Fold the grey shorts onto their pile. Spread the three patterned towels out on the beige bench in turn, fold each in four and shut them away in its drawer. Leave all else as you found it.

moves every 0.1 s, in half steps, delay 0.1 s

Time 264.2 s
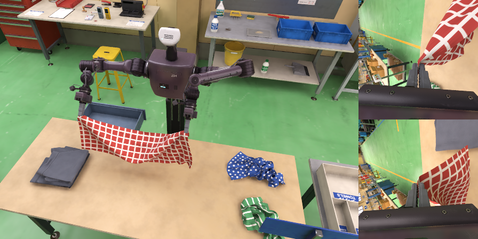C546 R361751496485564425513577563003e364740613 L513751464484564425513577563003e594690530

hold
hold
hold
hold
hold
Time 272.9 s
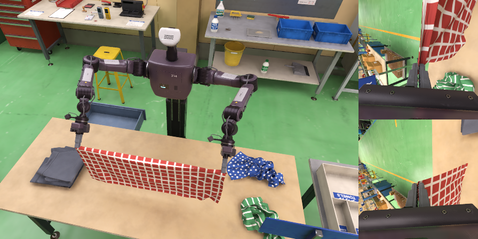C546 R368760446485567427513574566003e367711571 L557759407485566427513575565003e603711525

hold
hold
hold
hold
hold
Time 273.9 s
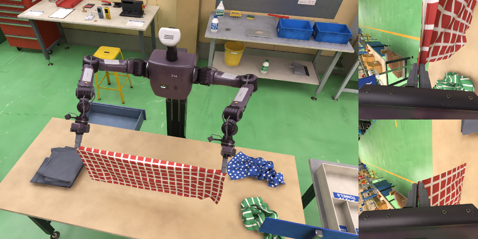C546 R368760445485567427513574566003e367711571 L557759407485566427513575565003e603711525

hold
hold
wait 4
R499520496502500500500 L501520494502500500500e485492485
R498542488504500499500 L499542488504500499500e479496476
R496552489504500499500 L498550488505500497500
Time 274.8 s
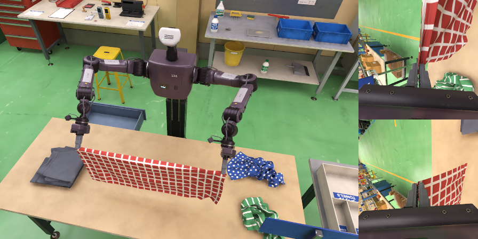C546 R368764444486568428513573567003e368712569 L557764406485568428513574566003e601711523

R497550497504500499500 L499550496506500499500
R500548508506500499500e505504485 L502548508506500499500
R504546520508500498500 L504546520506500499500
R506544529508502500500 L506546529508500498500
R506548538508502498500e492526502 L510548537508500498500
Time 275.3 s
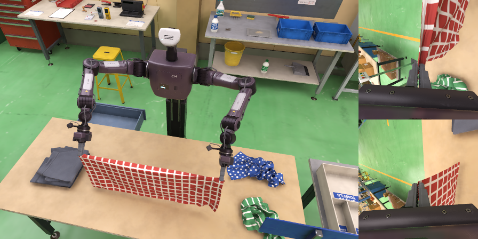C546 R368778446486573433514569571003e368714567 L557778408486573433515569571003e601714521

R507550543508500498500e490528508 L511550543508500498500
R506550548510500498500 L508550547510500498500e514524509
R508548549510500498500 L510548549510500498500e514526509
R510550549508500498500 L512548549510500498500
R510550549508500498500 L510548547508500498500
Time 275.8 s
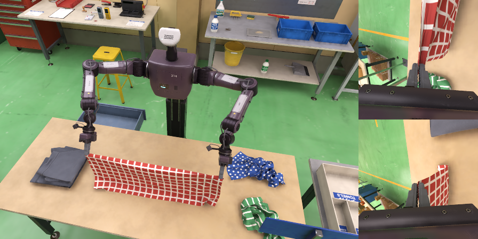C546 R371792458488578439516562577003e365720573 L560792420487579439516562577003e606719526

R508550549510500498500 L510552549507500496500
R508552549510500498500 L511552551510500498500e513524514
R509554553510500498500e494522518 L511552553510500498500
R512552555508500498500e494524518 L512552555508500498500
R510552557508500500500e495518515 L512550557508500498500
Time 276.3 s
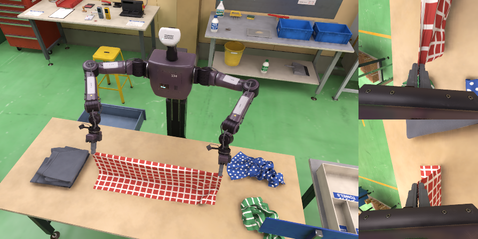C546 R373806470489583445517556581003e363724578 L562806432488583445517556581003e610724530

R510550559510500500500 L512550559510500498500
R510548559510500498500 L512550557510500498500
R512548557508500498500 L512548557510500498500e512522516
R512546555508500498500 L512544557508500498500e512520518
R510542555506500499500e497518523 L512542557506498499500
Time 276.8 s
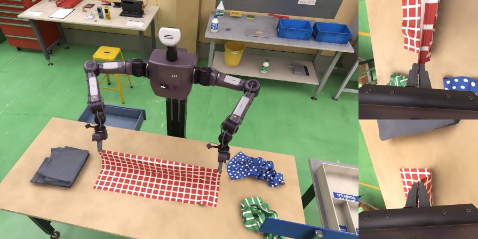C546 R376820486490587452517549586003e362729585 L565820448490588453518548586003e613729536

R510538555504500499500 L511538553504500499500
R510538555504500499500 L511538553504500499500
R509536551504500499500 L511536553504500499500
R509536553504500499500 L511536553504500499500
R511534553504500499500 L511534553504500499500
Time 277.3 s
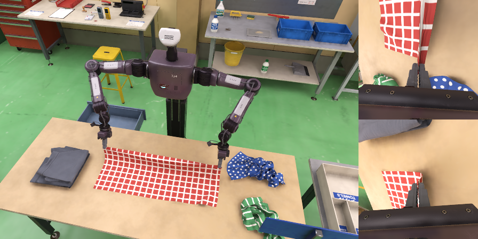C546 R379832502491590457517544588003e361733594 L569832464491590457518544588003e617734546

R509532553 L511532553
R512532555504500499500 L512532555503500497500
R512532557504500499500 L512532559e504498520
R510532557 L512532557502500500500e507498523
R511532561 L512532559e508498527
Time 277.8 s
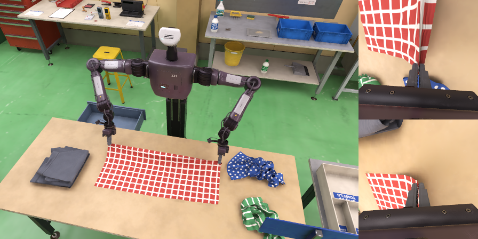C546 R382841517492591459518541589003e362735602 L572841479492591459518541589003e620735554

R511528561 L513528561e507494525
R507518543e503500516 L511518543e502486512
R505510525e502502510 L507510525e499484496
R503506514e500504508 L503506514e498488490
R501506512e500502508 L504508518500500500500e499488494
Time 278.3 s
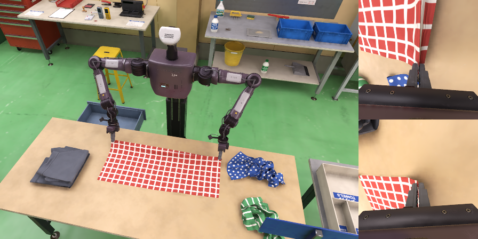C546 R385846527492591459518542589003e363735608 L574846488492591459518542589003e620732557

R502506518e501502504 L506506517e498484492
R504504518498500500500e500500502 L504504520e498484488
R504504518e499498506 L504506520e496488491
R502506518e499498504 L504506518498500500500e496490491
R501504516e498498500 L503506516e496490489
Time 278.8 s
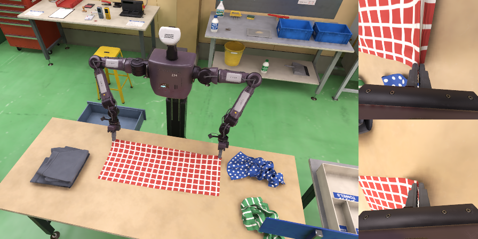C546 R385848531492591459518542589003e363734610 L575848492491591459518542589003e620728555

Le499492494
R501500504
L500500502
hold
hold
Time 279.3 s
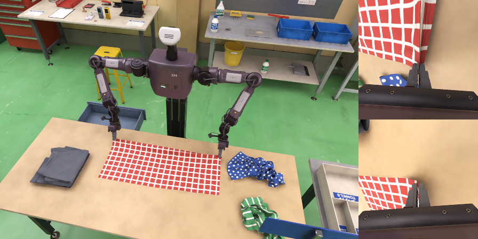C546 R386849532492591459518542589003e363734611 L575849494491591458518542589003e620727553

hold
L500498502
R501500504 L498498502
hold
hold
R498498502
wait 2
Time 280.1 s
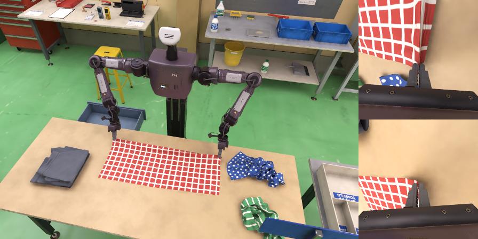C546 R386849532492591459518542589003e363734611 L574848494491591459518542589003e620727553

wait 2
E500509
E500529
E500550
E500557
E500543
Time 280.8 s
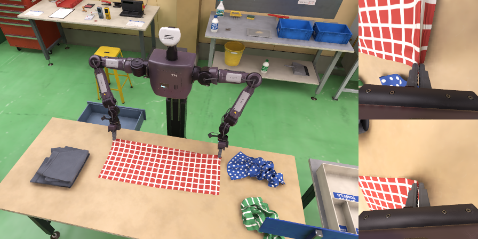C546 R386849532492591459518542589003e363734611 L574849494491591459518542589003e620727553

hold
hold
hold
hold
hold
hold
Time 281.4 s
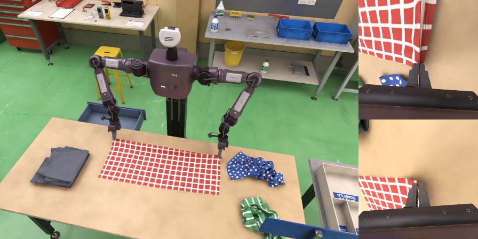C546 R386849532492591459518542589003e363734611 L574849494491591459518542589003e620727553

R501512506 L501512504500498500500
R502524510e498504490 L502524508500496502500e498516488
R502524512e497510486 L502522510500496502500
R502516508500500500511e498506490 L502514510500496502511
R500508510e499502494 L501506506
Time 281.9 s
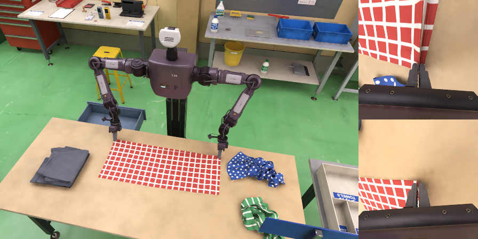C546 R386853534492591459518542589003e363735609 L575853495491591459515542589003e619729552

R500500508500500500520e500500500 L502502508500500500520
R502498508e500500502 L504498507502498500500
R502496510502500500529e500500502 L504496509504498499529
R503496514506500499500e501498504 L502496512506498501500
R502500520508500498512e499498504 L503498514506496501513
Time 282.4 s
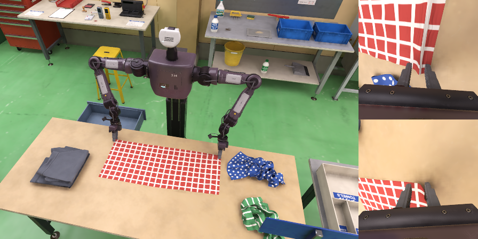C546 R386853535492591460518541590031e363734610 L575852497492592461513540591031e619728552

R502496518506500499500e501498506 L502496512
R502494520506500499500e502496508 L503496514504496501500
R501488514506494501500 L504490511509490502500
R500484510509486502500 L504484507509482504500
R500480508511482504500 L504480507509478504500
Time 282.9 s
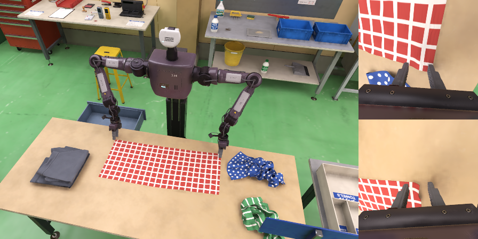C546 R386850539494594465513535593040e364733613 L576850499493594466505535594041e619725552

R500474510511482504500 L503474505509476504500
R499470513509482504500 L506470507511476506500
R499466513509482504500 L506466509511478506500
R498460511511484502500 L505460505509478506500
R498458511511484502500 L505458505509478504500
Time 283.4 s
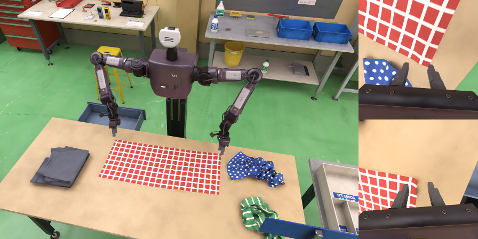C546 R386841541496596474496526596040e365731617 L578841501495596474482525595041e618718554

R498456511509482504500 L505454503509478504500
R498456509509484504500 L505456505509480504500
R499472506506490501500 L503472503507488503500
R499492504
L500498500
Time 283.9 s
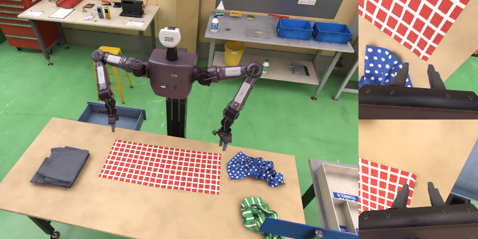C546 R385833543496598480484520597040e366730620 L579833501496598480468518593041e618712555

hold
hold
hold
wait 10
R535500499502486502500 L476502491502486502500
R569502496503470503500 L452502477503474503500
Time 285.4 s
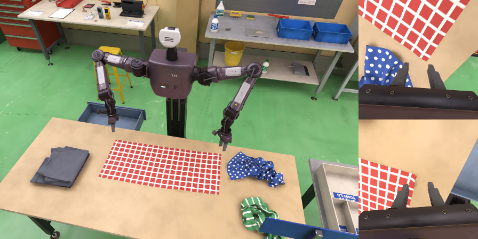C546 R386833543496598480483519597040e366730620 L578833501496598480467518593041e617712555

R580504493503466503500 L447504470505470503500
R581504495505466503500 L445504473504468501500
R581502495505466503500 L444502475504468501500
R579502498505466503500 L446502475504470501500
R579502498505466503500 L444502475504470501500
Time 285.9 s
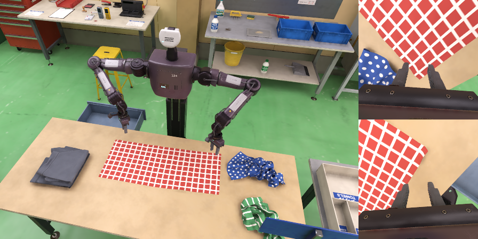C546 R408834541500599483452515587040e362734605 L562834493499599483441513579041e618738549

R578502494503466503500 L444502475503470503500e458588454
R578504494502466502500e507522396 L446504475503470503500e454560446
R579504496504466501500 L446504475504470501500e454540436
R579502496505466503500 L444502475504470501500e455516430
R579502498505466503500 L444502475505468503497e454496430
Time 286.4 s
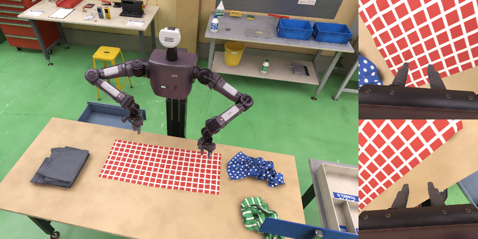C546 R430835539502599487426510567040e363741578 L547835485501599487420509559041e608758536

R579502498505466503500 L446502475505468503500e453488432
R581502497504466501497 L446500475502470502500e452488437
R581504495504466501500 L444500475502470502500e449492441
R579502496504464501500e577500402 L444502475505468503500e444494448
R579502498505466503500e588476402 L444502475505468503500e445496452
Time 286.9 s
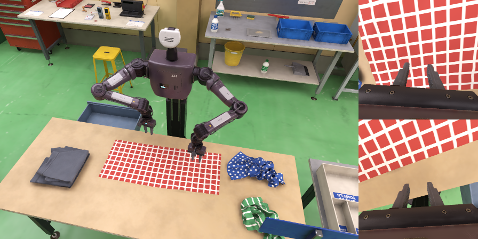C546 R454836538503600493407505536037e382747543 L530836477502600493405505530038e592756515

R579502496503466503500e592478415 L444502475503470503500e443492455
R579502496502466502500e593478429 L444502477503470503500e442486457
R577502498504466501500e592480442 L442502478505470503500e438480458
R577502496505466503500 L442500476505470503500e436478460
R577502496505466503500e589494465 L441500474502470502500e435476465
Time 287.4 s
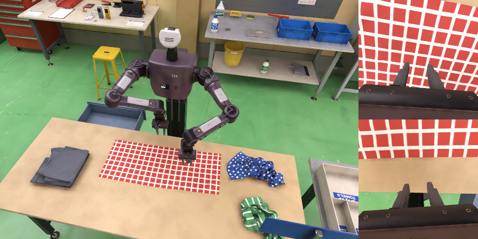C546 R474837536501600497400502507037e404742526 L516837470501600497400502504038e580753506

R577502498504466501500e586492472 L441502474502470502500e432478469
R571502497502468502500 L446502479503472503500e437480474
R543500499502480500500 L467500489502482502500e460486486
hold
hold
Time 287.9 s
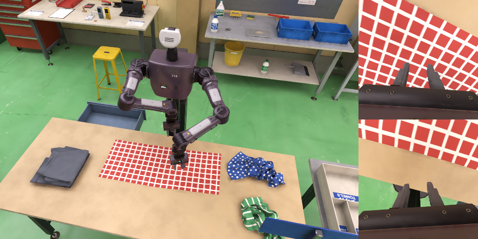C546 R491838535500600501402500482037e425741519 L504838464500600500402501482038e564747499

R498500502498500500500
hold
L500498502
hold
hold
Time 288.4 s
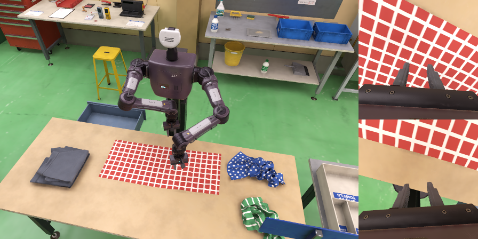C546 R491838535500600500402500482037e425741519 L504838464500600500402500482038e564747499

R497498503 L497496503
hold
hold
hold
B500502499
B500507497
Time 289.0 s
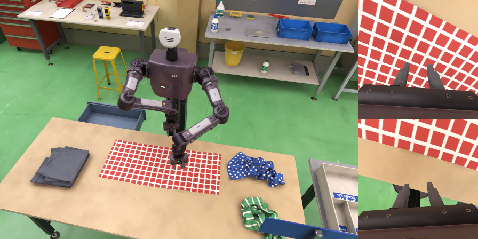C546 R491838535500600500402500482037e425741519 L504838464500600500402500482038e564747498

B500514494
B499521491
B499528488
B499535486
R502498501 B499540483
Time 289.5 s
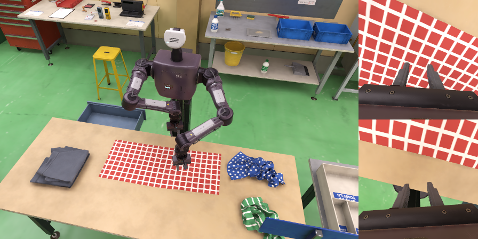C546 R499838533500600500401500485037e432741520 L509838462501600500401501485038e570747495

B499545481
B500550479
B500554477
B500557476
B499559475
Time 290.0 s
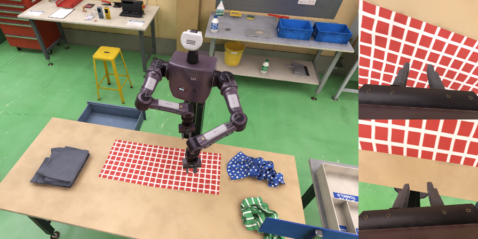C546 R520838527500600500400500493037e451741519 L525838455501600500400501493038e587747484

R501500502 B499561474
B499561474
B500561474
B500560474
B500558475
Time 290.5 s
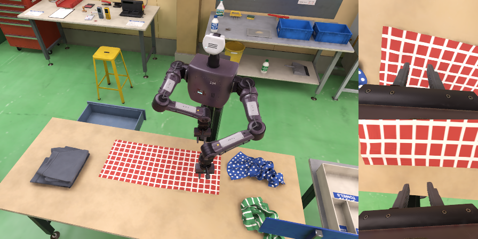C546 R549838516500600500400500504037e481741516 L546838444500600500400500504038e612747464

B499554477
B499551479
B499547480
B500542482
B500536485
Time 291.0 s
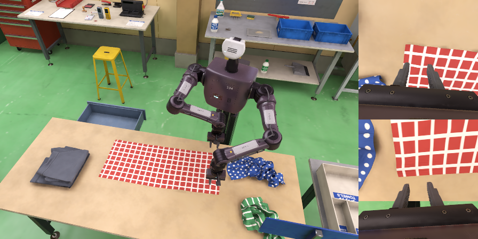C546 R569838506500600500401500512037e501741511 L560838435500600500401500512038e628747449

B499530487
B499523490
B500516493
B500509496
hold
